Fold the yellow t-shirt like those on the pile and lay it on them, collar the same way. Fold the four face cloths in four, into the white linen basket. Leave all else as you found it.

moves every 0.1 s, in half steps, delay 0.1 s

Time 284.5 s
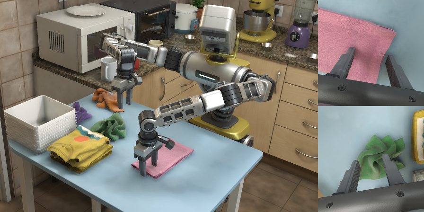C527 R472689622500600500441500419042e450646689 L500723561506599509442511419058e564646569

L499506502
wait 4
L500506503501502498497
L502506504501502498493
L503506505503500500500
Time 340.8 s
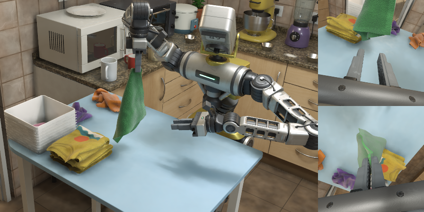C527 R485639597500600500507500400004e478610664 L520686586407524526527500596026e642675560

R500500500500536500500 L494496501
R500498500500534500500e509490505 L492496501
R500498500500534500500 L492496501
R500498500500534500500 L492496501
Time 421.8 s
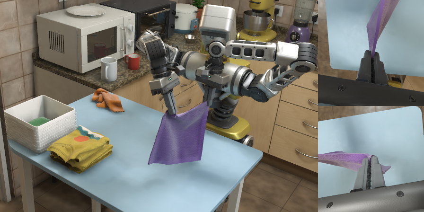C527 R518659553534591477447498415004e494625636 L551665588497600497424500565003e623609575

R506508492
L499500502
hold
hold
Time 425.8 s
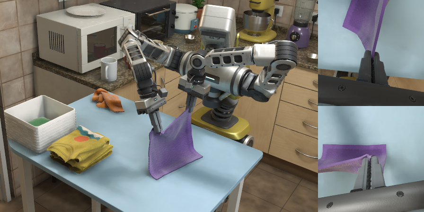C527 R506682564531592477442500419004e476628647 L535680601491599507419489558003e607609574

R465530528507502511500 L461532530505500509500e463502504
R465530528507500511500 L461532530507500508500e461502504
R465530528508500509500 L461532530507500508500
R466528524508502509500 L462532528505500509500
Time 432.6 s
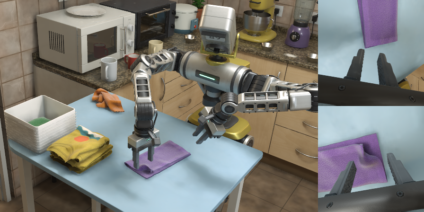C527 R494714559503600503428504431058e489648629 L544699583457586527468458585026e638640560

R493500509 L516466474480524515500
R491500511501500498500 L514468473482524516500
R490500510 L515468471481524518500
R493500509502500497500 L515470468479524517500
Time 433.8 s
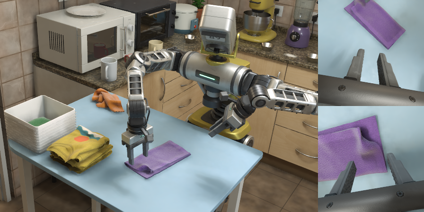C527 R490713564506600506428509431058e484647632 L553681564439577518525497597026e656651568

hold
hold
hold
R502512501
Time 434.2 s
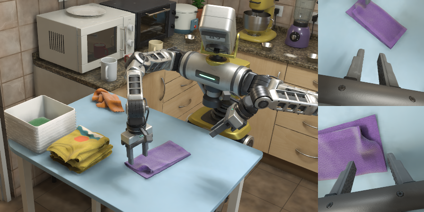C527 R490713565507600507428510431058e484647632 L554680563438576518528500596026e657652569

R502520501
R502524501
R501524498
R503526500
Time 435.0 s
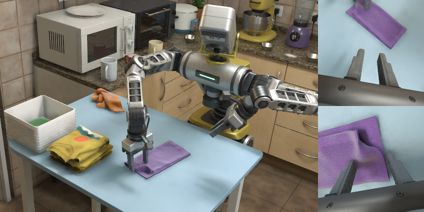C527 R490721565507600507429510431058e483651631 L554680563438576518527500596026e657652569

hold
R500502500
R500504500
R500508500
R500508500
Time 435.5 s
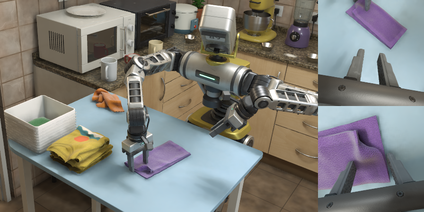C527 R490722565507600507428510431058e483651631 L554680563438576518527500596026e657652569

R500508500
R500508500
R502510501
hold
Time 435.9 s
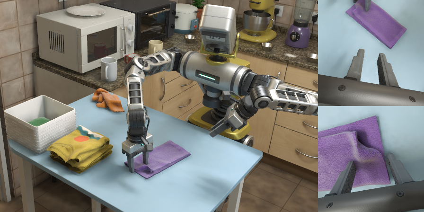C527 R490723565507600507428510431058e483652631 L554680563438576517527500596026e657652569

hold
hold
R500508500
hold
hold
R502510501
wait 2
R502510501503498500494
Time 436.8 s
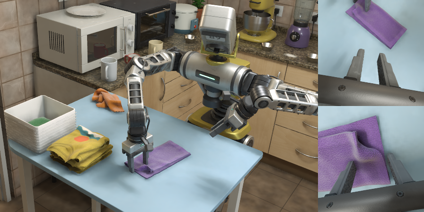C527 R490723565507600506428509431058e483651631 L554680563438576517527500596026e657652569

R503510502
R506510505502500497500
R506508505502500497490
R507510508502500497490
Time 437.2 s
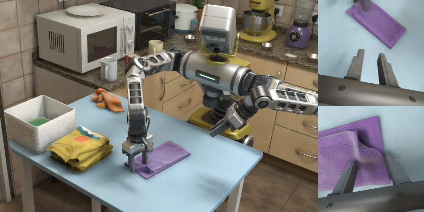C527 R490723565506600507429509431053e483651631 L554680563438576517527500596026e657652569

R506508505502500497500
R507508508
R508508506504498498495
R509510507505498497500
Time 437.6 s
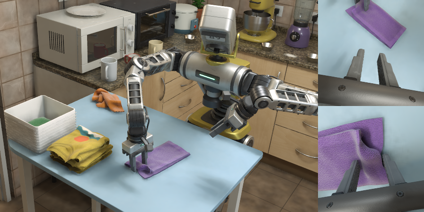C527 R491723565508599507428511431043e483651631 L554680563438576518527500596026e657652569

R508508506505500497496
hold
R508510506502500497496
R509510507504498495500
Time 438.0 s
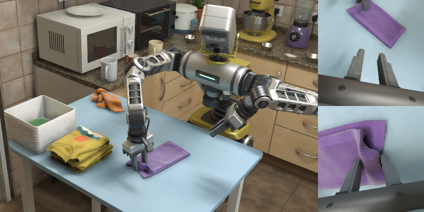C527 R492723566509599509429513431035e483652631 L554680563438576518527500596026e657652569

R509508507505498497496
R509508507507500495500
R508508506505500494497
R508510506505498494500
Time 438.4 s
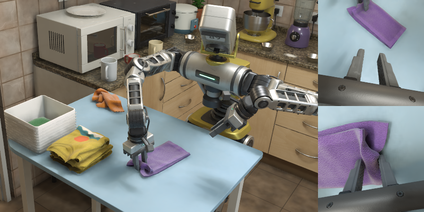C527 R492723567511599511429516431028e484653631 L554680563438576518527500596026e657652569

R508510506507498495495
R509510507507500495500
R509508507507500495500
hold
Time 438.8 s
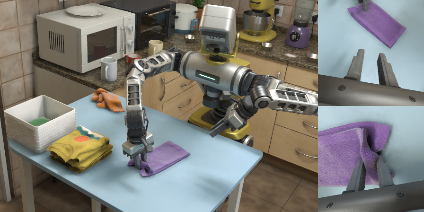C527 R493723567514598514429519432021e484654630 L554680563438576518527500596026e657652569

R508510506
hold
hold
R508510506502498497490
hold
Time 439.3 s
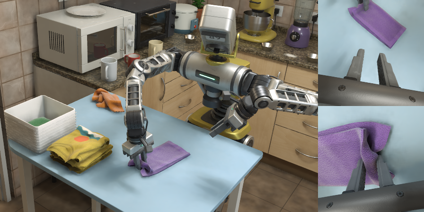C527 R493723567515598514430521432018e485654630 L554680563438576518527500596026e657652569

hold
hold
R503508502503500500494
R503508502503500500494
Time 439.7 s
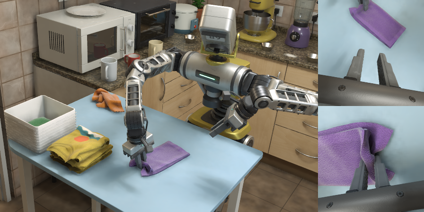C527 R494723568516598515430522432010e484654630 L554680563438576517527500596026e657652569

R502508501500500500495
R502508501500500500495
R502508501500500500495
hold
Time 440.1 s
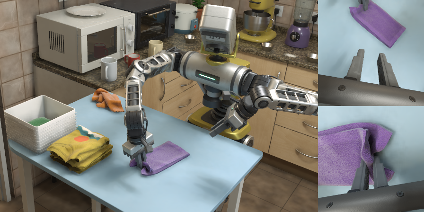C527 R494723568516597516430522432010e485655630 L554680563438576517527500596026e657652569

hold
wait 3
R503496502498500503500
R506482505495500506500
R509468507493500509500
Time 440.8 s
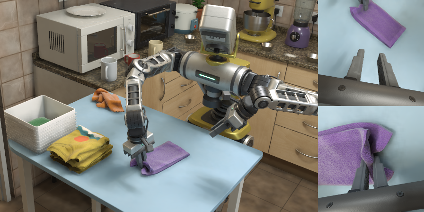C527 R494722568515598514430521432009e484654631 L554680563438576518527500596026e657652569

R511458512490500512500
R516458515487500513500
R519464518486500514500
R524468522486500514500
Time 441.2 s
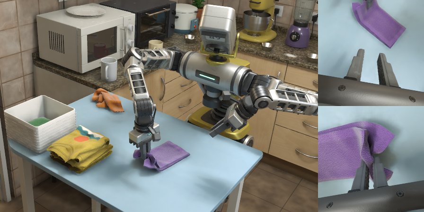C527 R497714571507600507429509430009e480644635 L554680563438576518527500596026e657652569

R528472525485500516500
R532476531485500516500
R535480533485500516500e510442526
R535488533485500516500e518446522
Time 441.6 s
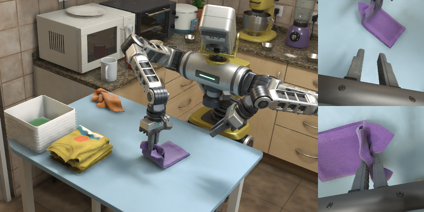C527 R503708577495600496429494430009e479632641 L554680563438576518527500596026e657652569

R535496533485500516500e523452516
R535504533486500514500
R535508533486500514500
R535514533486500514500
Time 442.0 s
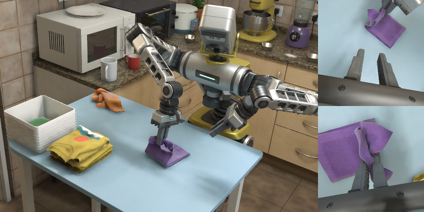C527 R511708584485598485430479432009e483622645 L553680563438576518527500596026e657652569

R533516532486500514500
R532520531486500514500
R529524528486500514500
R526530526486500514500
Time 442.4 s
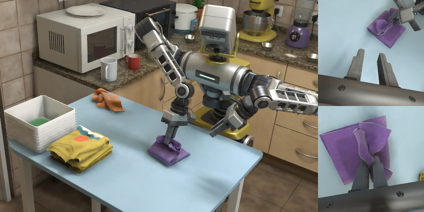C527 R518712591475594476433465434009e491615645 L553680563438576518527500596026e657652569

R524532522487500513500
R519528518491500511500e533510478
R512522510494502508500e513516480
R506512505e504510488
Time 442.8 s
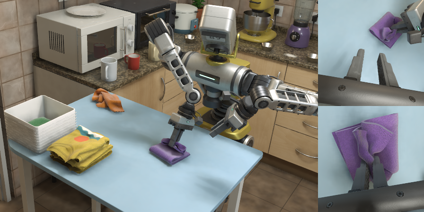C527 R522718595467589469437455437009e501614641 L554680563438576518527500596026e657652569

R502504501497500500500
R500500500
R500500500499500502500
hold
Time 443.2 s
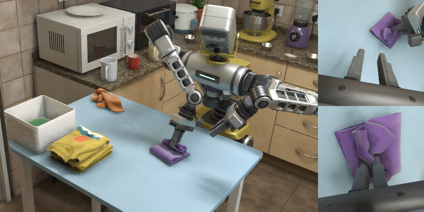C527 R523719595467589468437454438009e501616640 L553680563438576518527500596026e657652569

hold
R502488501501500498514
R505472504502500497521
R508456509506502492500
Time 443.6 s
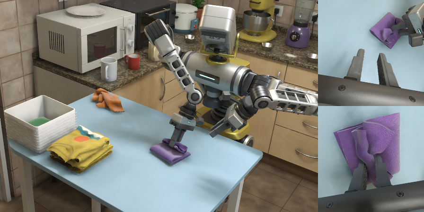C527 R523717596467589468436455438028e501615640 L554680563438576518527500596026e657652569

R510450510511500486506
R498454503513498477500
R482462493512498472505
R466470485511496470500
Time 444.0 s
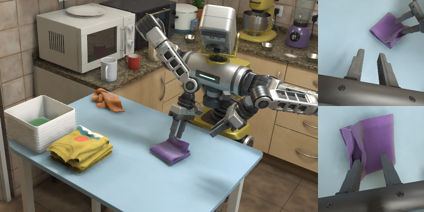C527 R524708597476594474433465435036e492613647 L554680563438576518527500596026e657652569

R459476480511496470504
R461486479511498470500
R465494480511498470500
R468504479509498469500
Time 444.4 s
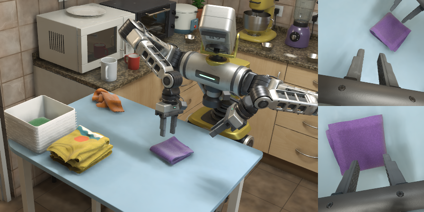C527 R516703593501599483428489432045e475620654 L554680563438576518527500596026e657652569

R471512479509500469500
R473520479511500470500
R476524478511500470505
R483524483509500476500
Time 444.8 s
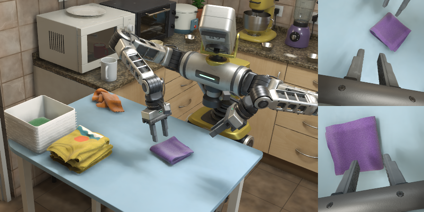C527 R510705588523597491428511431045e466632656 L554680563438576517527500596026e657652569

R488520490505502484500
R497512495
R500504497
hold
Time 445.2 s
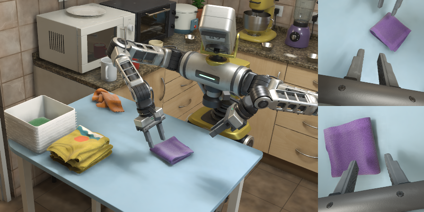C527 R507709586533594494429520432050e463640655 L554680563438576517527500596026e657652569

R500500500500500500500
R500500500
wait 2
R504508498
R508516499
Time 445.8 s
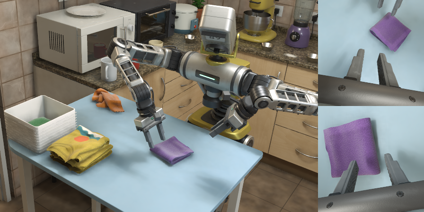C527 R507709586533594494429520432050e463640655 L554680563438576518527500596026e657652569

R512526497
R517532495
R518536497500502500500
R518534497e508506486
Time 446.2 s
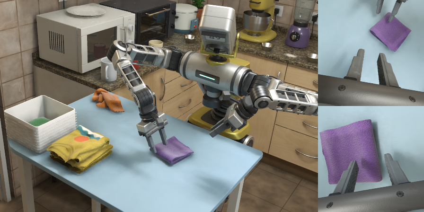C527 R510715585533594494429520432050e463643653 L554680563438576518527500596026e657652569

R512528497
R510518498
R506510499
hold
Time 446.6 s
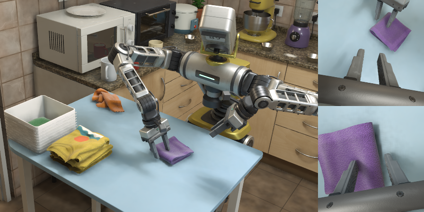C527 R513720585533594493429520433050e465644650 L554680563438576518527500596026e657652569

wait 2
R500502500
R500504500
R501506498
R503506500
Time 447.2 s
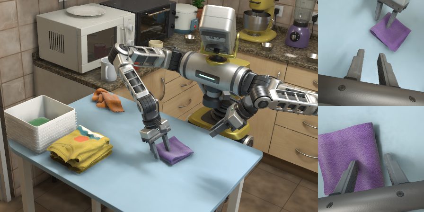C527 R513721585533594493429520433050e465645650 L554680563438576518527500596026e657652569

R503506500
R503506500
R501506498
hold
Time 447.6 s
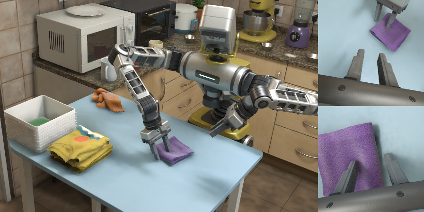C527 R514721585533594493429520433050e465645649 L554680563438576517527500596026e657652569

hold
R503506500501500498500
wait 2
R504506501501500498497
R506506502502500497493
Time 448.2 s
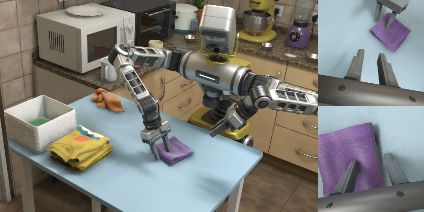C527 R514721585533594494429521433050e465645649 L554680563438576517527500596026e657652569

R505506504504500495500
R505506504504500495495
R506506505507500495500
R506506505507500495494
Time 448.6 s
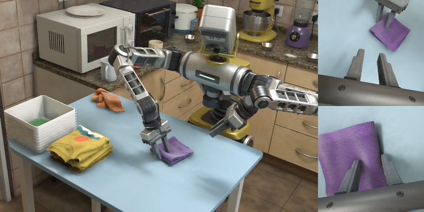C527 R514721585535594495429523433038e465646649 L554680563438576518527500596026e657652569

R508506506505500494500
R506506505505500494497
R508506506
R506504505501500498494
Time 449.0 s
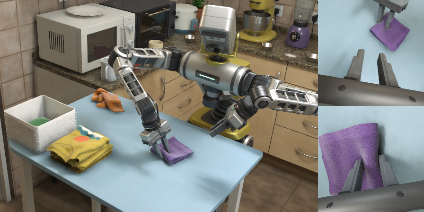C527 R515721586539592498430528435030e465647649 L554680563438576517527500596026e657652569

R508504506
R503504505
hold
hold
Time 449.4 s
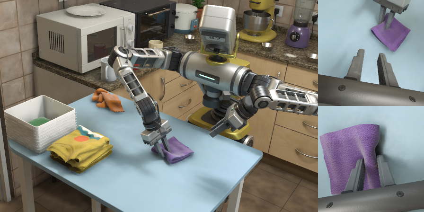C527 R516721587539592498430529435024e465647649 L554680563438576518527500596026e657652569

R502504501
R502504501503500500503
hold
R502504501500498500497
hold
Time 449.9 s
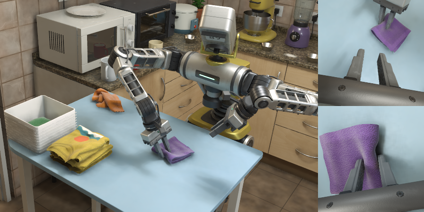C527 R516721587539592499430529435027e465648649 L554680563438576518527500596026e657652569

R502504501500500500500
hold
R500504500500500500490
hold
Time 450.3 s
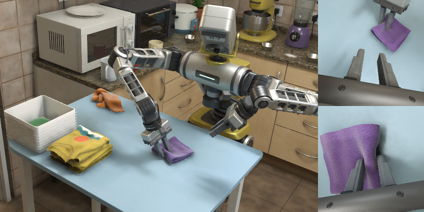C527 R516721587539592499430529434024e465648649 L554680563438576518527500596026e657652569

R498504499500500500494
hold
hold
R497506500499500502493
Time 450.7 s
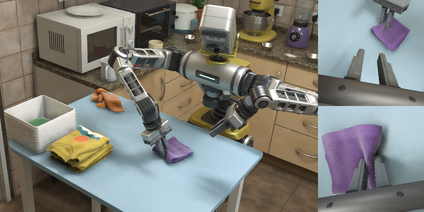C527 R516721587540592500431530434014e465648649 L554680563438576517527500596026e657652569

R497506500499500502493
R497506500499500502494
R497506500499500502494
R497506500499500502495
hold
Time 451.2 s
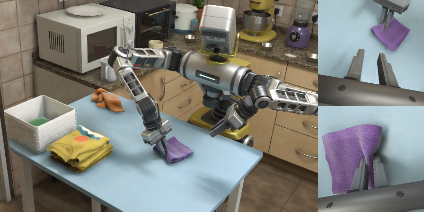C527 R516721587540592499430529434011e465648649 L554680563438576517527500596026e657652569

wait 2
R502490501499500504500
R506470505497502507500
R511446509494504508500
R510428510493506509500
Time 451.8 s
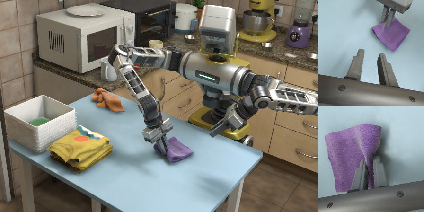C527 R517718587537593498429527435011e465645650 L553680563438576518527500596026e657652569

R504420511491510511500
R500418510493514512500e511432532
R494418511494518511500e512432536
R490422512494520511500
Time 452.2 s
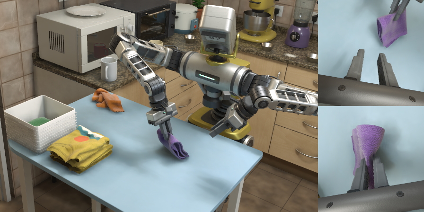C527 R518702590530595490423518439011e466632656 L553680563438576518527500596026e657652569

R482434513495520509500
R476444514497518507500
R466452514496516505500
R456456513498514503500
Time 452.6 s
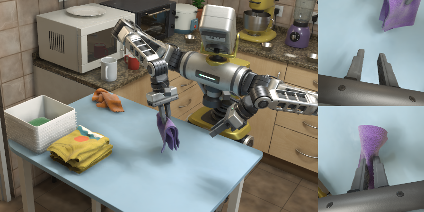C527 R514688593522596483414511450011e467622664 L554680563438576518527500596026e657652569

R443462513498514503500
R436464513498514503500
R429466512499514502500
R422468512499514502500
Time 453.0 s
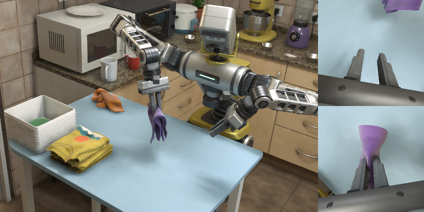C527 R503679595518596479409508458011e464620673 L554680563438576518527500596026e657652569

R416470512498516503500e488502541
R414472511498516503500e490500538
R414474511498514503500e491504534
R414474511498514503500e490508528
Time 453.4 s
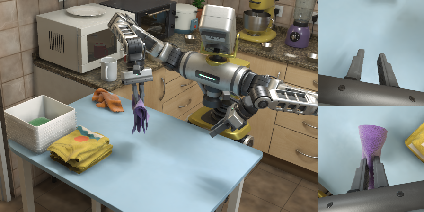C527 R486672598515596476405507468011e461621682 L554680563438576518527500596026e657652569

R417476511499514502500e491508524
R420478510499516502500e495504519
R423478510498522503500
R424476508498526506500
